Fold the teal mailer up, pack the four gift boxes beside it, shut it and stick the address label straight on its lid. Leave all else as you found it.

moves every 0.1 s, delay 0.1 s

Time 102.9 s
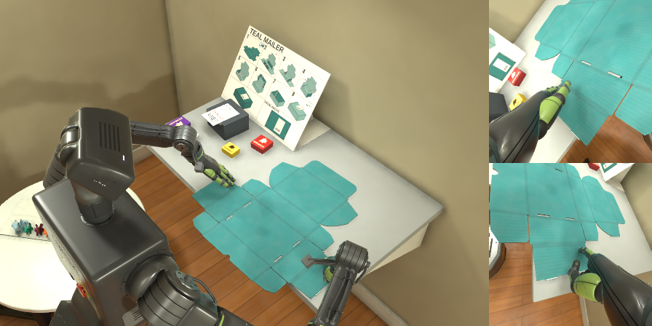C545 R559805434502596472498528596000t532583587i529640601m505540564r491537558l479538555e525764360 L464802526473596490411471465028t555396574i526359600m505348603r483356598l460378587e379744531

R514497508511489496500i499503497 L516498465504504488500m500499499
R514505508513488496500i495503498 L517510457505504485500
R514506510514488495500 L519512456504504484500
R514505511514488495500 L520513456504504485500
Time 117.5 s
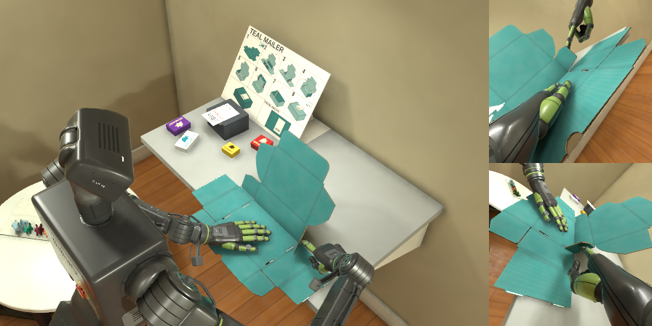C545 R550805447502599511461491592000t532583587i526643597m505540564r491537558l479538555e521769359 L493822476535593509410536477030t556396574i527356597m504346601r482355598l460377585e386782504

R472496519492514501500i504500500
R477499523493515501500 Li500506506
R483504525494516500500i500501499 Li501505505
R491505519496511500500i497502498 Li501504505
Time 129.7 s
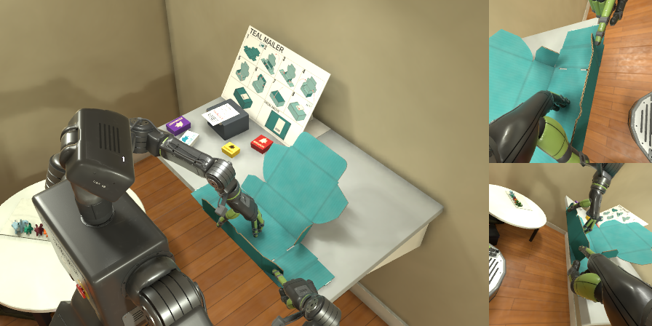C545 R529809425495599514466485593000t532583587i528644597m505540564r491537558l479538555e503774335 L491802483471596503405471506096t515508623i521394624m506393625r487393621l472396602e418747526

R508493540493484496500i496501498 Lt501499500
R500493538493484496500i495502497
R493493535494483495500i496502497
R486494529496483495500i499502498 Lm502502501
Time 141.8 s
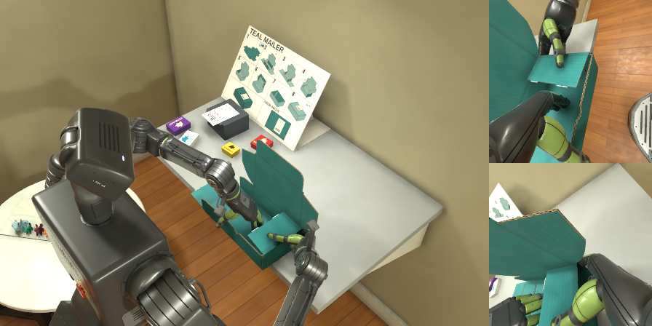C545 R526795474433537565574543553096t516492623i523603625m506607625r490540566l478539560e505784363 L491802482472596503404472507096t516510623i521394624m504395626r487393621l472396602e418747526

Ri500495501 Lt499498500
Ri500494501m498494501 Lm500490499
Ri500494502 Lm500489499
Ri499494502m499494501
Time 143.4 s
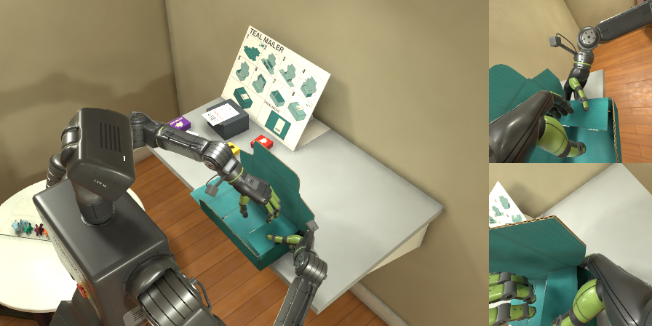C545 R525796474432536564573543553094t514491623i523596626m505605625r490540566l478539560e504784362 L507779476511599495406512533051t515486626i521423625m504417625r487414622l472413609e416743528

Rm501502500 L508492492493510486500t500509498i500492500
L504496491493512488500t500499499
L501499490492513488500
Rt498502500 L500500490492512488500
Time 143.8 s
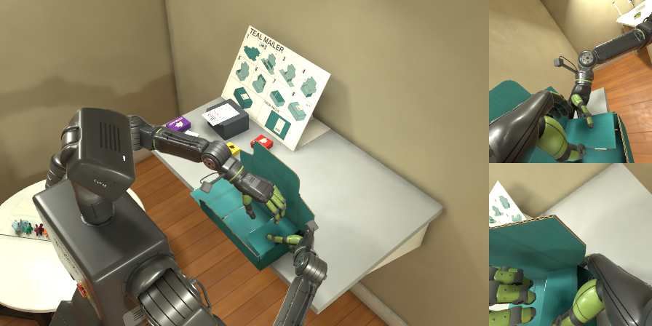C545 R525796474432536564573543553095t515491623i523596626m506607625r490540566l478539560e504784362 L511776472528594481418534545062t515493624i521416625m504416625r487414622l472413609e412747528

L499500491492512489500
L499500490492513489500
L499501491492512489500
Ri500498501 L499501491491512489500
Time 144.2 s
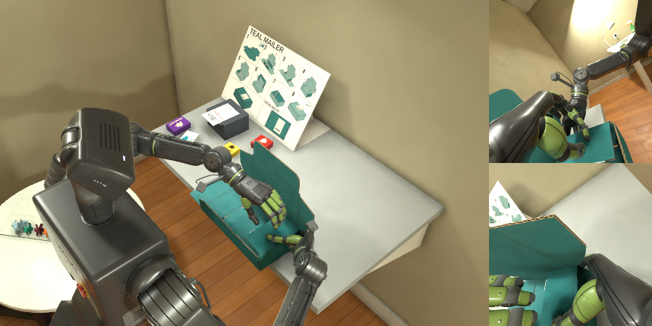C545 R525796474432536564573543553096t515491623i523596626m506607625r490540566l478539560e504784362 L511776467538585464434553554061t516492624i521415625m504416625r487414622l472413609e408752527

L499503492492512489500
Rt498502500 L499510492494511490500
L499517494495508493500
L498522497497504496500
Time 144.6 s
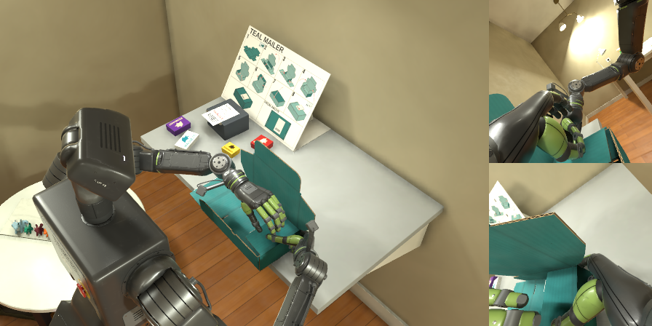C545 R525796474432536564573543553096t515491623i523596627m506607625r490540566l478539560e504784362 L511780463543573447453569556061t516492624i521415625m504416625r487414622l472413609e408768517

Ri499498500 L498522500
Rt500499501i499500500 L499513500
Rt501496501 Lt499502500
Rt502496500 Lt499503500
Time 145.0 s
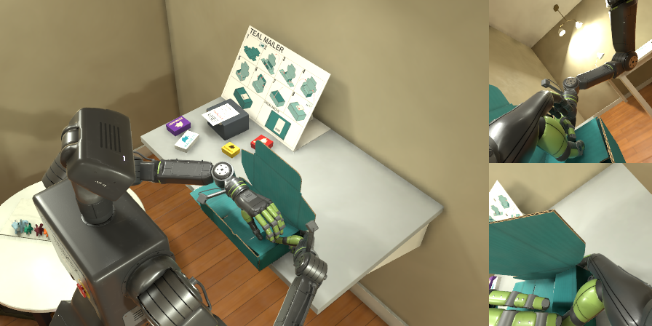C545 R525796474432537564573543553095t513491623i523596627m506607625r490540566l478539560e504784362 L511786463544572446455570556058t516488624i521415625m504416625r487414622l472413609e408771514

Ri500501500 Lt499504500
Ri500501499 Lt499505500
Ri500502499
R499500499
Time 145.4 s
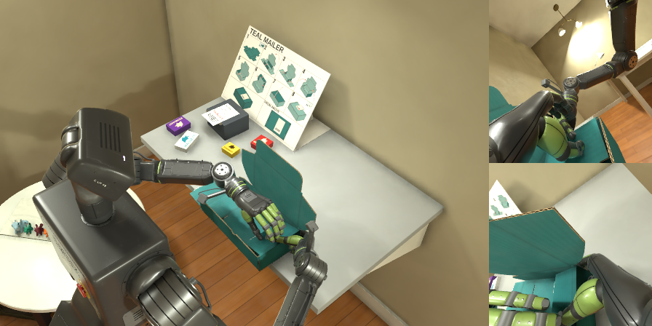C545 R525797474432537564573543553096t515488623i523597626m506607625r490540566l478539560e504784362 L511786463543572446455570556058t516488624i521415625m504416625r487414622l472413609e408771514

Ri500499501 Lt498506501
hold
Lt498506500
R499499499i499499499
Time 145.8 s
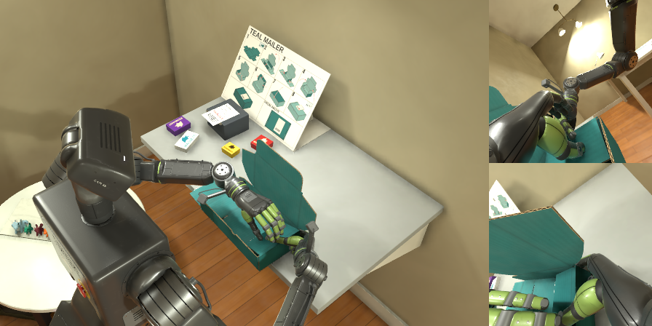C545 R525797474432537564573543553096t515488623i523599626m506607625r490540566l478539560e504784362 L511786463543572446455570556060t515491625i521415625m504416625r487414622l472413609e408771514

Ri499501499
Ri500503498
Ri500501500
Ri500503500 Lt500502500
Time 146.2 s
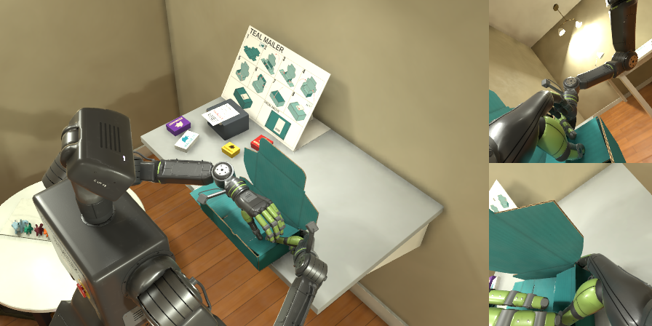C545 R525797473432537564573543553096t515488623i523600625m506607625r490540566l478539560e504784362 L511786463543572446455569556062t514493625i521415625m504416625r487414622l472413609e408771514

Ri501505499
hold
R501498500500501499500i501502499 Lt500501500
R510496501501504498500 Lt500501499
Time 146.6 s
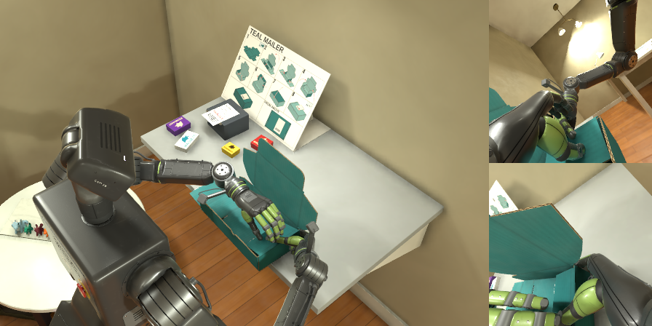C545 R525797473433537564573543552096t515488623i524603625m506607625r490540566l478539560e504784362 L511786463543572446455569556062t515492625i521415625m504416625r487414622l472413609e408771514

R521493501503508497500i500505498
R527492501503510496500i500504499 L499500499t500501499
R528492501503510495500 Lt500501500
R528492501504510495500 Lt501500500
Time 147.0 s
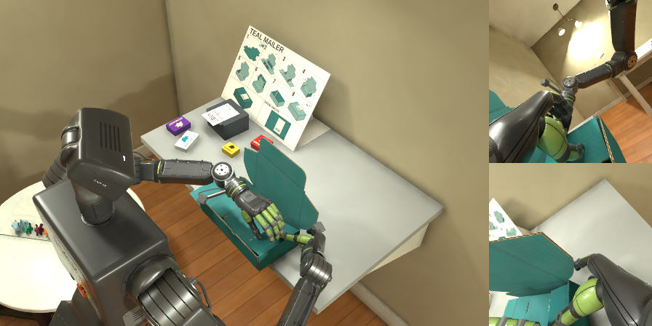C545 R537794474444538574582536544096t515488623i524605624m506607625r490540566l478539560e505784363 L511786464543572446455569556061t514492624i521415625m504416625r487414622l472413609e408771514

R525493501504510496500 L499500499501500501500
R515496501502507498500 L501502498505501504500
L502505498510501508500t501500501e513481512
R500501500 L503507498512501509500t501501501e516476514
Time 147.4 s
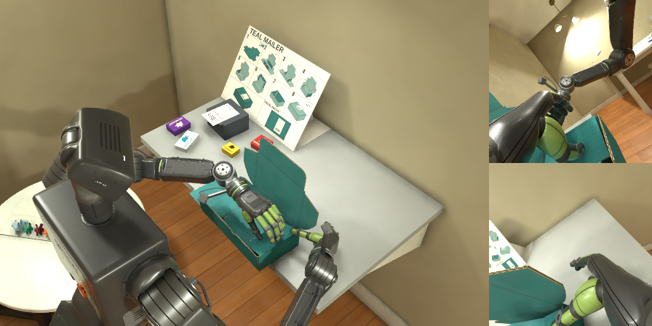C545 R544792475453537580587532537096t515488623i524606624m506607625r490540566l478539560e504784364 L511787463540577450452564560060t515490624i521415625m504416625r487414622l472413609e409769515

R499502500 L503507498512501509500e517477511
R498502500 L502507498512501510500
R498502500 L501508498513501510500t499503500
R499502500 L501509498513500509500t499503500
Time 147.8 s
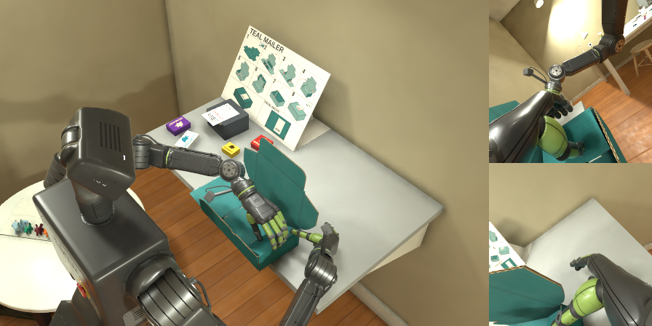C545 R544794475453537580587532537096t515488623i524606624m506607625r490540566l478539560e504784364 L512792463524591468444540573060t516490625i521415625m504416625r487414622l472413609e418757521

R499502500 L501509498512500509500
R499502500 L501509498512500510500
L501508498512500509500
R499500499 L500505499508500505500
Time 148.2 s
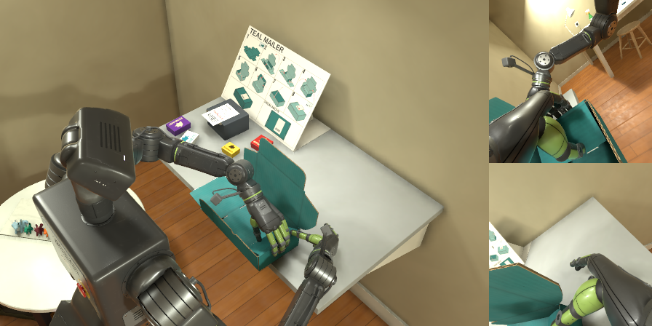C545 R544795475453537580587532537096t515488623i524606624m506607625r490540566l478539560e503785364 L512796463512598483440520578061t515492625i521415625m504416625r487414622l472413609e424751521

L499501499
R499499500
Rt499500500 Lt499500500
hold
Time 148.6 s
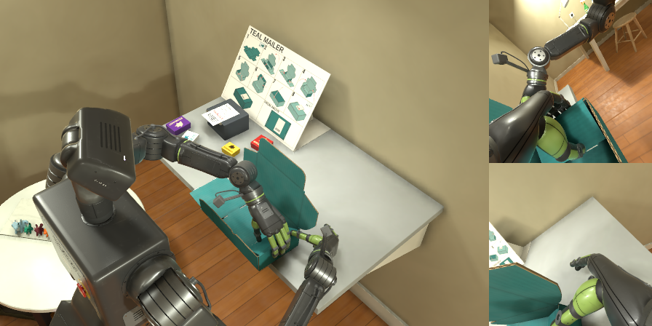C545 R544795475453537580587532537096t516488623i524606624m506607625r490540566l478539560e503785364 L512797463509599488440515579062t515492624i521415625m504416625r487414622l472413609e428749521

hold
Lt500499500
R499498500
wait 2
Lt500499500
Lt500498500
L500501500500501500500t500495500i500506500m500505500r500505500l500505500
L502502500502502501500
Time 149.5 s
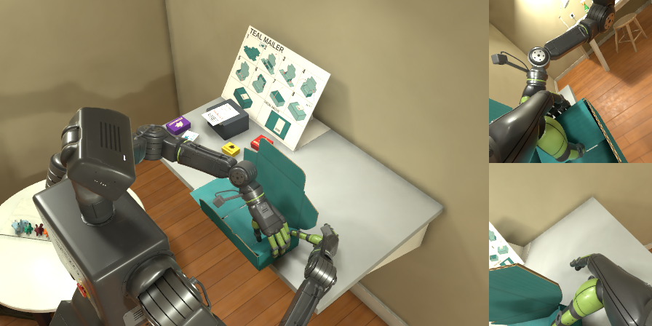C545 R544795475453537580587532537096t515488623i524606624m506607625r490540566l478539560e503785364 L512797463509599488440515579061t515492624i521415625m504416625r487414622l472413609e427749521

L503503499503503502500t500495500m500505500r500505500l500504500
R499499500 L504504499503503502500t500496500i500505500m500505500r500505500l500504500
L504505500503503502500t500501500i500500501m500505500r500505500l500504500
L503505500504503502500i500499500m500505500r500505500l500504500
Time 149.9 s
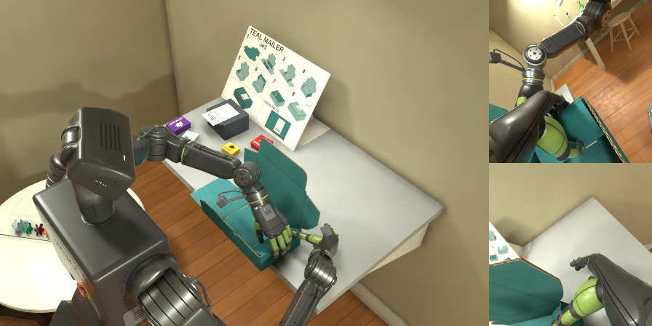C545 R544795475453537580587532537096t515488623i524606624m506607625r490540566l478539560e503785364 L514798463506599491443511581052t516488624i521421625m504421626r487420622l472419609e431748519

L503505500504503502500t499496500i500502500m500500499r500505500l500504500
L503505499503503502500t499490499i500504499m500500499
L503505499503503502500
L503504499503504502500i500504500m500502500l500502500
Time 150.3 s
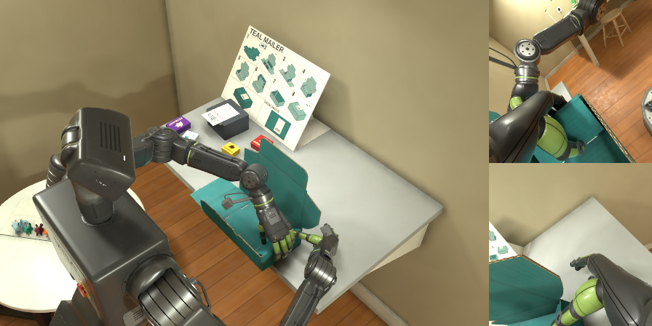C545 R544795475453537580587532537096t515488623i524606624m506607625r490540566l478539560e503785364 L516801463502600497447503584047t516485624i521423625m504424625r487426622l472424609e436747516

L503503498503503502500i500505500m500503500l500503500
L502501497t499495500i500506500m500503500r500501500
L500500497t499494500m500503500l500503500
L500499498t500491499i500505499m500503500r500501500
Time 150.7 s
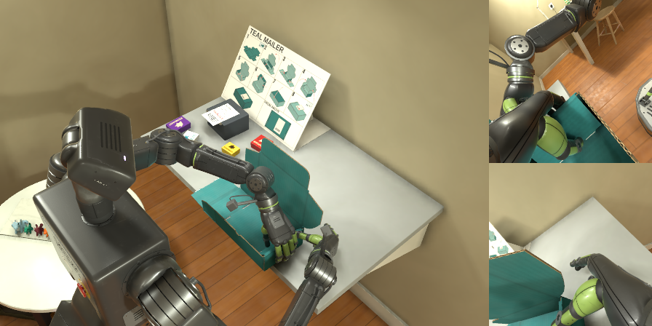C545 R544795475453537580587532537096t515488623i524606624m506607625r490540566l478539560e503785364 L517802462499600500449499586042t516483624i521425625m504426625r487427622l472427609e439747514

L500499497t500490499i500506499m500503500r500501500l500502500
L501499497t500489498i500507499m500503499r500502500l500502500
L501499497t500490498i500508499m500504499l500503500
L501498497t500489498i500508499m500504500r500502500
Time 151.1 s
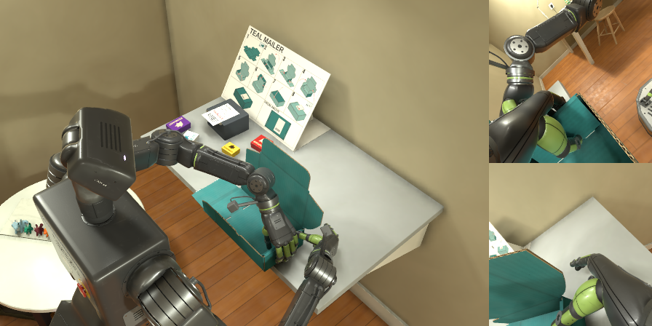C545 R544795475453537580587532537096t515488623i524606624m506607625r490540566l478539560e503785364 L518802461499600500449499586034t516478624i521429625m504429625r487429622l472429609e440747513

L500498498t500490498i500508499m500504500r500502500l500503500
L499499499t501489498i500508499m500503500
L499499499t501489498i500509498m500504499r500502500l500503500
Lt501489498i500510498m500504500r500502499l501503500
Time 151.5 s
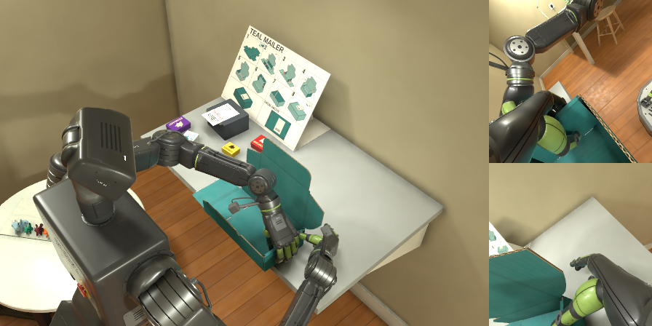C545 R544795475453537580587532537096t515488623i524606624m506607625r490540566l478539560e503785364 L518802460499600500449499586022t516471623i521433625m504434624r487431622l472433609e440747513

Lt501487497i500511497m500505499r500502499l501503500
Lt501486496i499512497m500505499r500502500l500503500
Lt501485496i499512497m500506499
Li499512497l500502500
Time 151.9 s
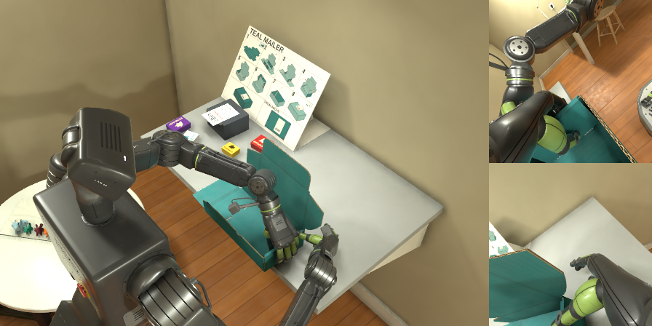C545 R544795475453537580587532537096t515488623i524606624m506607625r490540566l478539560e503785364 L518802460499600500449499586021t516471623i521434625m504436625r487434621l472437609e440747513

Lt502484496i500512497r500502500
hold
Lt502484495i500513496m500506498l500502500
Lr500502500
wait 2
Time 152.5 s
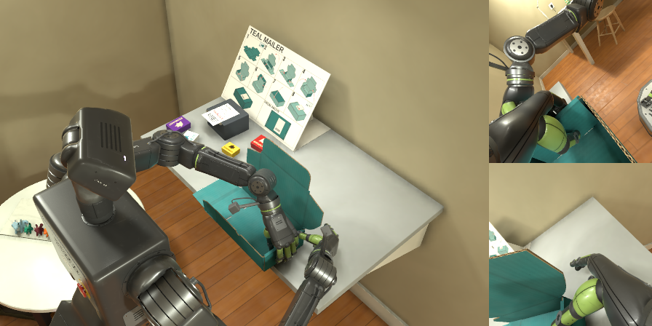C545 R544795475453537580587532537096t515488623i524606624m506607625r490540566l478539560e503785364 L518802460499600500449499586019t516470624i521435625m504437625r487436621l472440609e440747513

Lt503476491i499517494m501508496r500503499
Lt503474490i499518494m501509496
Lt503473490i499519493m501510496
hold
hold
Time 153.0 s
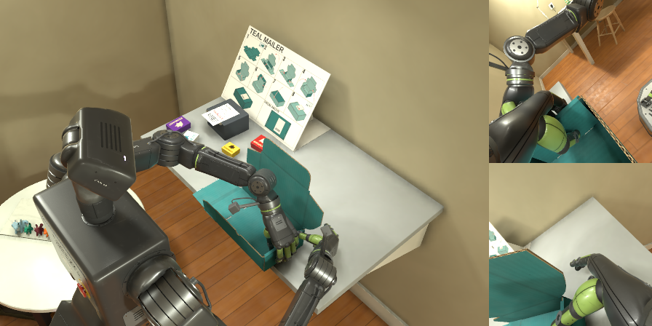C545 R544795475453537580587532537096t515488623i524606624m506607625r490540566l478539560e503785364 L518802460499600501449499586018t516469624i521436625m504437625r487438621l472440609e440747513

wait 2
Lt502486496i499510497m500505498
Lt500501500i500501500m500501500r500501500
Lt500502500i500498500m500498500r500498500l500498500
Lt500503500i500496500m500496500r500496500l500496500
Lt500502500r500496500l500496500
Li500498500
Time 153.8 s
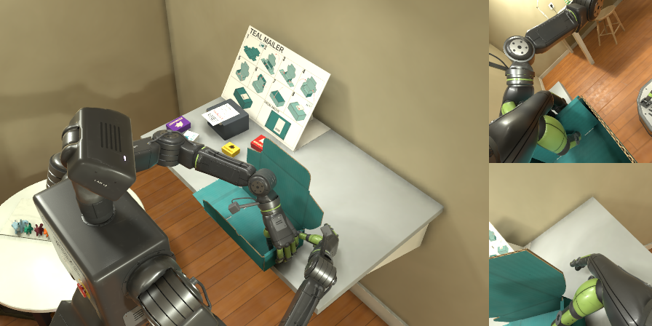C545 R544795475453537580587532537096t515488623i524606624m506607625r490540566l478539560e503785364 L518802460499600501449499586026t516474624i521432625m504434625r487435621l472437609e440747513

L499501500
L499504500i500501500
L499506499
L499507499t500499499
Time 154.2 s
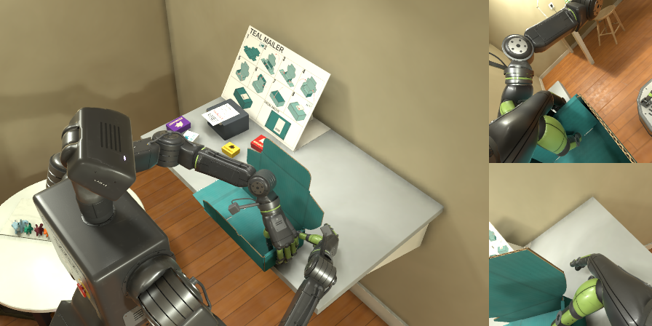C545 R544795475453537580587532537096t515488623i524606624m506607625r490540566l478539560e503785364 L518804460499600500449499586028t516475624i521431625m504433625r487434621l472436609e440747512

L499506500
hold
Lt500498500
hold
hold
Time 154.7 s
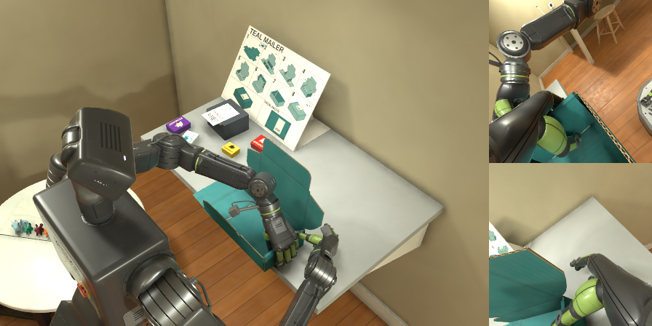C545 R544795475453537580587532537096t515488623i524606624m506607625r490540566l478539560e503785364 L518806460499600500449499586028t516475623i521432625m504433625r487434621l472436609e440749512

Lt499502501m500505500r500504501l500506500
hold
Ll500506500
Lt500488498i500506499m500501499l501496500
